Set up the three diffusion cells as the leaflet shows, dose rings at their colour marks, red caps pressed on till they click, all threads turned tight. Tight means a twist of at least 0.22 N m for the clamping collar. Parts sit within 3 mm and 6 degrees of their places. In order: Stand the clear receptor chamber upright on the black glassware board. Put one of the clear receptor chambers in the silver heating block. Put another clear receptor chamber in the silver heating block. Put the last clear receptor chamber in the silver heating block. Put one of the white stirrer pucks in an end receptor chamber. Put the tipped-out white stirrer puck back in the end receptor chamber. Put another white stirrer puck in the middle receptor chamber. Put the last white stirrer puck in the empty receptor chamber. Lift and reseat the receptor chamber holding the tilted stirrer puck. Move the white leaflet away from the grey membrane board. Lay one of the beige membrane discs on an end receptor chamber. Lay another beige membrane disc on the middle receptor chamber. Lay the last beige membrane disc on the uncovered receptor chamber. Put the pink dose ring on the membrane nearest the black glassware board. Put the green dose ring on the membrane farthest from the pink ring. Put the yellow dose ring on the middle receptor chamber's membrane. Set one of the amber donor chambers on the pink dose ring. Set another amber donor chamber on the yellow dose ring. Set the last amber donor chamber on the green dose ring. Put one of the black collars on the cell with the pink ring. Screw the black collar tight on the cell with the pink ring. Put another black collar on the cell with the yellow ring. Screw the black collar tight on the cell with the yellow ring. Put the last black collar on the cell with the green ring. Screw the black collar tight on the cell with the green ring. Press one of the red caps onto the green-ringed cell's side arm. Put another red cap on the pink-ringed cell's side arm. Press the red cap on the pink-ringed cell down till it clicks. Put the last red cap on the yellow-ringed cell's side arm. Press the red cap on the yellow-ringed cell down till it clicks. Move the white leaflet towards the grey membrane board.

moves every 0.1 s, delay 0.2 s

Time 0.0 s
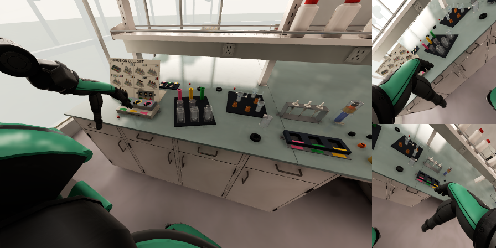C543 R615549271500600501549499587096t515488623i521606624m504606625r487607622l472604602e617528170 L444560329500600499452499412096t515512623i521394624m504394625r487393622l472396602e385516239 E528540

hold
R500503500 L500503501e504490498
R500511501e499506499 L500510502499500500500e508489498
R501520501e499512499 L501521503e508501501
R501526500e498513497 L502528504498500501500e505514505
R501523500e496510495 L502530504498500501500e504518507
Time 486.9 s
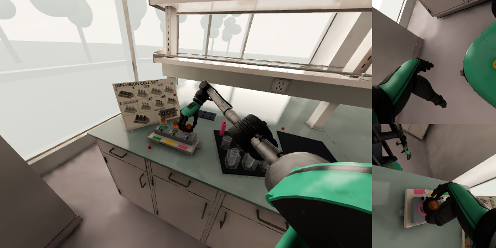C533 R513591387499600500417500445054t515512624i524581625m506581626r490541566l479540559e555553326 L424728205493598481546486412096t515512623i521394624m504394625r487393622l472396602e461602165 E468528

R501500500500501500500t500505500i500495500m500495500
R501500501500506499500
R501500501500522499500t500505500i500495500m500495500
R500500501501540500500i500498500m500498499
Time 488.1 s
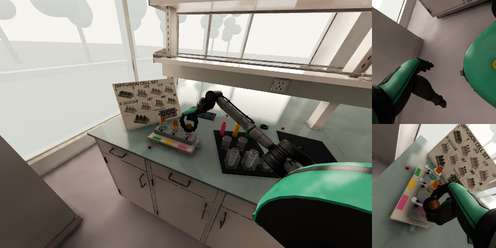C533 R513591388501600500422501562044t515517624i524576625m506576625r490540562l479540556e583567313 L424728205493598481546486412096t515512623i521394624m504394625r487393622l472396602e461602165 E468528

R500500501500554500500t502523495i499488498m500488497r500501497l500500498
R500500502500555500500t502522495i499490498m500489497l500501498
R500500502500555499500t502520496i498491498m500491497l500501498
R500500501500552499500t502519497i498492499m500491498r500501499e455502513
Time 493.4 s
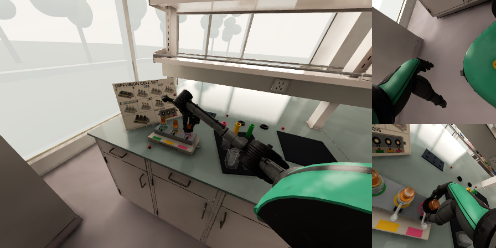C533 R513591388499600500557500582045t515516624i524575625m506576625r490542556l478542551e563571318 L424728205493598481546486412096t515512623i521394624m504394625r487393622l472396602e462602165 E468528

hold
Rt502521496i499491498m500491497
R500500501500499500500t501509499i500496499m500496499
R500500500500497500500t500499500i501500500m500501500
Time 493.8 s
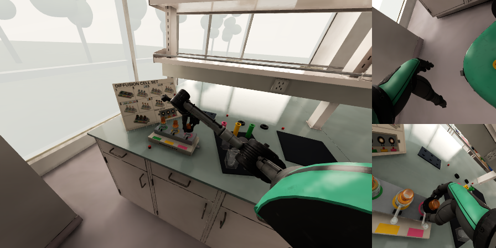C533 R513591388500600500559500581045t515516624i524575625m506576625r490543556l478542551e562571318 L424728205493598481546486412096t515512623i521394624m504394625r487393622l472396602e461602165 E468528

R501500500500481500500t500499500i500501500m500501500
R500500500500460500500t500499500i500502500m500502500
R500500499500448500500t500499500i500503500m500502500
R500500499500444501500t500497500i500504500m500503500e545488488
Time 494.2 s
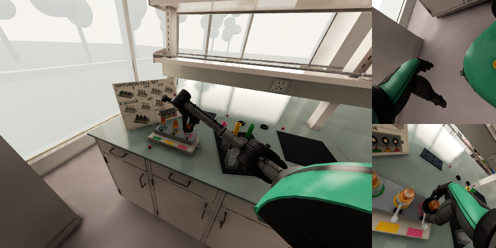C533 R513592388500600500543500590049t515513624i524577625m506577625r490543556l478542551e570571316 L424728205493598481546486412096t515512623i521394624m504394625r487393622l472396602e461602165 E468528

R500499499500444501500m500503500
R500499499500444501500t500499500r500499502l500499501
R500500499500444501500t500501500
R500499499500444501500r500498506l501498505
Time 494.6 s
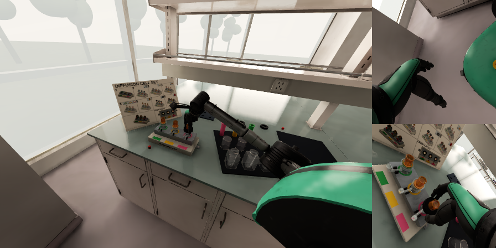C533 R513592388501600500467501594055t515511624i524580625m506580625r490543556l478542551e584566312 L424728205493598481546486412096t515512623i521394624m504394625r487393622l472396602e461602165 E468528

R500498500500444502500r500499504l501499503
R500499500499444502500t500501500l501499505
R500500500500444501500r500500502l501499504
R499500500500444501500l500499504
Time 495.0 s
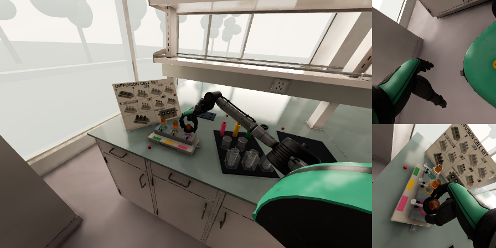C533 R513592388501600500409501542054t515512624i524581625m506581625r490540561l478540555e580564315 L424728205493598481546486412096t515512623i521394624m504394625r487393622l472396602e461602165 E468528

R499499500500447500500r500500502l500500502
R499499500500451500500r500500502
R500499499500461500500r500500502
R500498499500479499500r500500502
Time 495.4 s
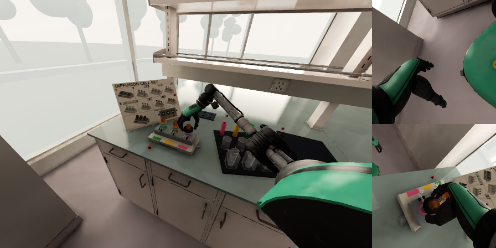C533 R513592388500600500403500475054t515512624i524581625m506581625r490540563l478539559e566559322 L424728205493598481546486412096t515512623i521394624m504394625r487393622l472396602e461602165 E468528

R501499499
hold
R501500500500500500500
hold
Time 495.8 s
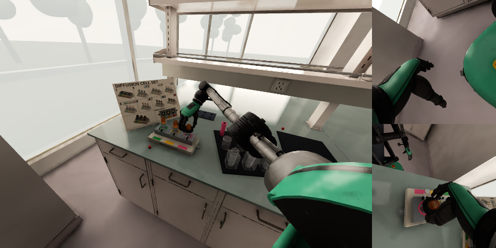C533 R513592387500600500418500443054t515512624i524581625m506581625r490540566l478539559e554551326 L424728205493598481546486412096t515512623i521394624m504394625r487393622l472396602e461602165 E468528

hold
R500500500500501500500t500505500i500495500m500495500
R500500500501505500500
R500500500501521500500t499505500i500495500m500495500
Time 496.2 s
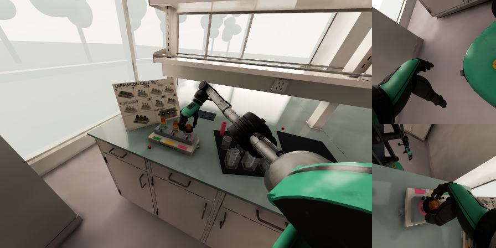C533 R513592387500600500418500443054t515512624i524581625m506581625r490540566l478539559e553551326 L424728205493598481546486412096t515512623i521394624m504394625r487393622l472396602e461602165 E468528

R500500500500539500500t500504499i499499500m500498499
R501500499499550501500t501515497i499494499m500494498r500500498l501500498
R500500500500554501500t502525495i498489498m500489497r500500497
R500500500500555501500t503527494i499487498m500487497r500500497l501500497e548512477
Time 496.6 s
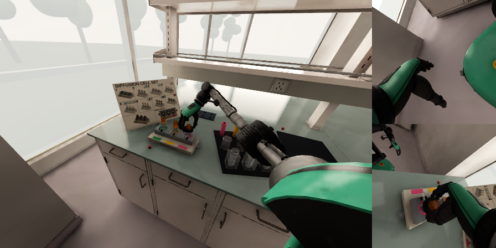C533 R513592387501600500405501468047t515515624i524577625m506577625r490540566l478539559e564558323 L424728205493598481546486412096t515512623i521394624m504394625r487393622l472396602e461602165 E468528

R499500500500555501500t503527494i499486498m500485496r500500497
R499500500500555501500r500500497l501500498
R499500500500555501500r500500497l500500498
R499500500500555501500t503527494i498488498m499487497r500501497l500500498
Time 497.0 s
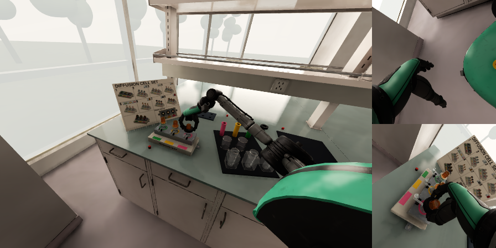C533 R513592388501600500410501544044t515517624i524576625m506577625r490540562l479539556e582564314 L424728205493598481546486412096t515512623i521394624m504394625r487393622l472396602e461602165 E468528

R499500501500555500500t503525495i498489498m499488497l500501498
R500500501500556500500t503524495i498490498m500489497r500501497l500501498
R500500501500556500500t503522495l500501498
R500500501500556499500t503522496i498491499m500490498r500501498
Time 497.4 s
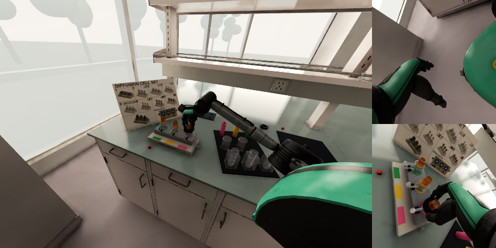C533 R513592388500600500476500597044t515516624i524575625m506576625r490541558l479540553e582567313 L424728205493598481546486412096t515512623i521394624m504394625r487393622l472396602e461602165 E468528

R500500501499554499500t502521496l500501499
R500499501499538499500i499491498r500501499
R500500500500517499500
hold
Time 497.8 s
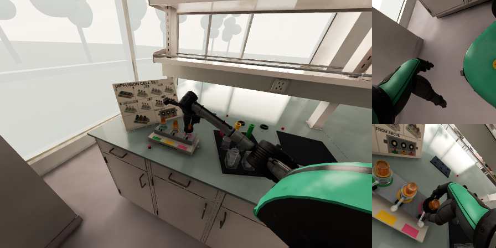C533 R513592388499600500550500587045t515516624i524576626m506576625r490542556l478541551e565570318 L424728205493598481546486412096t515512623i521394624m504394625r487393622l472396602e461602165 E468528

hold
hold
hold
Rt502519497i499492499m500491498r500501500
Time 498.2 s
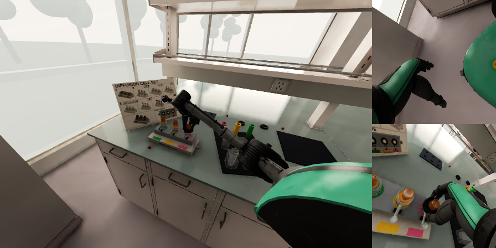C533 R513592388500600501556500583045t515516624i524575625m506576625r490542556l478541551e564570318 L424728205493598481546486412096t515512623i521394624m504394625r487393622l472396602e461602165 E468528

R500499500500495500500t501508499i499497500m500496499
R500500500499477500500t500499500i500501500m500501500r500499500
R500500500499458500500i500501500r500499500e539494492
R500500499500448500500t499499500i500502500m500502500
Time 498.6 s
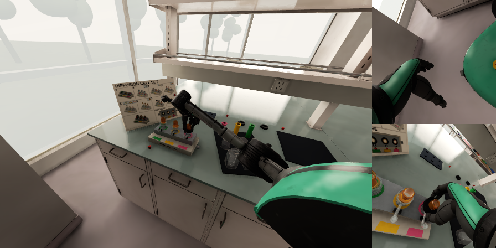C533 R513592388500600500551500586046t516516624i524576625m506577626r490543556l478541551e567570317 L424728205493598481546486412096t515512623i521394624m504394625r487393622l472396602e461602165 E468528

R501500499500446500500t499499500i500502500m500502500
R500500499500445501500t499497500i500503500m500504500
R500499499500445501500m500503500
R500499499500445501500r500500502l500499501
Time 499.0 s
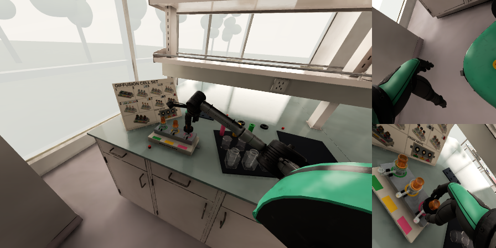C533 R513592388501600499481501598051t515513624i524578625m506579626r490542556l478541551e583566313 L424728205493598481546486412096t515512623i521394624m504394625r487393622l472396602e461602165 E468528

R500499500500445502500t500501500i500501500r500500504
R500499501500446502500t500501500r500499503l501498505
R500499500500446501500r500499506l501499504
R500499500500445501500
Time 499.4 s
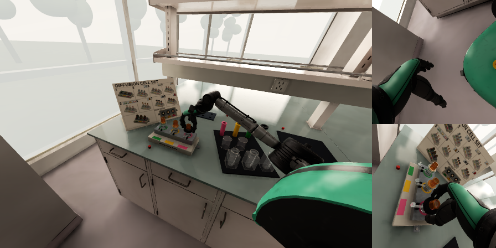C533 R513592387501600500417501556054t515512624i524580625m506581626r490542559l478540552e583564314 L424728205493598481546486412096t515512623i521394624m504394625r487393622l472396602e461602165 E468528

R500500500500445501500r500499504l500500502
R500500500500447500500
R500500499501450500500r499500502l500500502
R500498499501466500500
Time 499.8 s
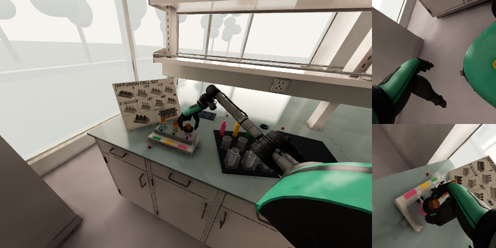C533 R513592387500600500400500492054t515512624i524581625m506581626r491540564l479539556e571561320 L424728204493598481546486412096t515512623i521394624m504394625r487393622l472396602e461602165 E468528

R500498499500485499500r500500501l500500502
hold
hold
hold
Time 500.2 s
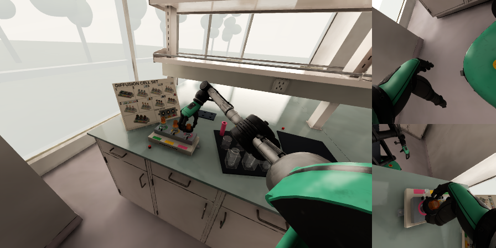C533 R513591387500600500416500445054t515512624i524581625m506581626r490540566l478539559e556552326 L424728205493598481546486412096t515512623i521394624m504394625r487393622l472396602e461602165 E468528

hold
R499500500500501500500t500505500i500495500m501495500
R500501500500505500500
R500501500500522500500t500505500i500495500m500495500
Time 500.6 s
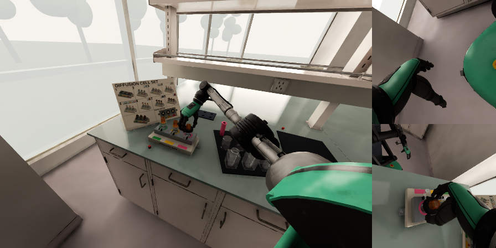C533 R513591387500600500416500446054t515512624i524580625m506581626r490540566l478539559e555552326 L424728204493598481546486412096t515512623i521394624m504394625r487393622l472396602e461602165 E468528

R500501500500541500500t500504500i499498500
R501500500500552501500t501515498i499494499m500494498r500500498l501500498e557525478
R501500500500555501500t502525495i499489498m500489497r500500497
R500500500500555501500t503528493i499487497m500487496r500500497l501501497
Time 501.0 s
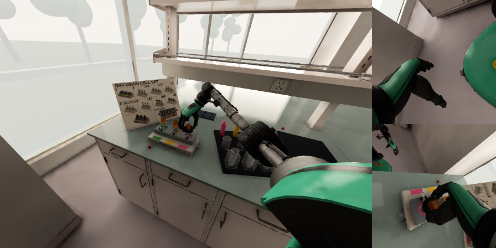C533 R513592387501600500402501482047t515515625i524577625m506577626r490540566l478539559e571561320 L424728204493598481546486412096t515512623i521394624m504394625r487393622l472396602e461602165 E468528

R499500500500555501500t503528493i498485497m499485496r500500497
R499500500500555501500r500500497l500500498
R499500500500555501500r500500497l500500498
R499500501500555501500t503526494i498486498m500486496r500500497l500500498
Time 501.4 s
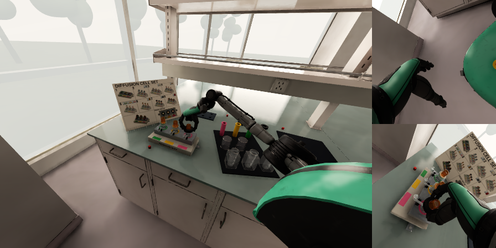C533 R513592388501600500417501556044t515517624i524576625m506577625r490540562l479540556e586563313 L424728205493598481546486412096t515512623i521394624m504394625r487393622l472396602e461602165 E468528

R499500501500555500500t503525495i499487498m500487497r500500497l500501498
R499500501500555500500t503523495i499488498m500488497l500501498
R500500502500556499500t503522496i499489498m500489497r500501498l500501498
R500500502499556499500t503520496i499491498m500490497l500501498
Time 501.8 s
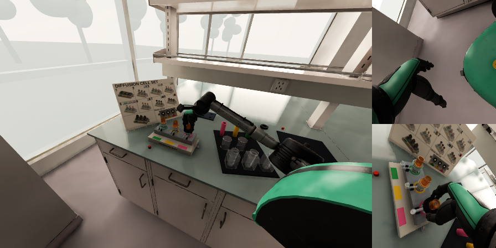C533 R513592388500600500472500596044t515517624i524575625m506576625r490540559l479540554e584565313 L424728205493598481546486412096t515512623i521394624m504394625r487393622l472396602e461602165 E468528

R500500501499553499500t502519497m500491498
R500500500500536499500t502519497r499501499
Rt502521496
hold
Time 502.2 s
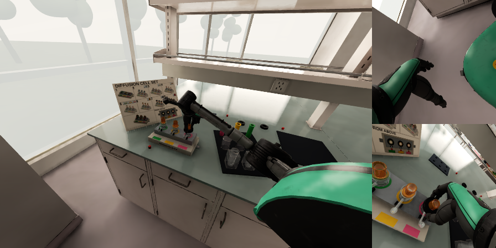C533 R513592388499600500553501585045t515516625i524575625m507576625r490541557l478542551e565570318 L424728205493598481546486412096t515512623i521394624m504394625r487393622l472396602e461602165 E468528

Rt503522496i498491499m499490498r500502499
Rt503523495i498490498m499489497
hold
Rt503519497i499491499m500491498
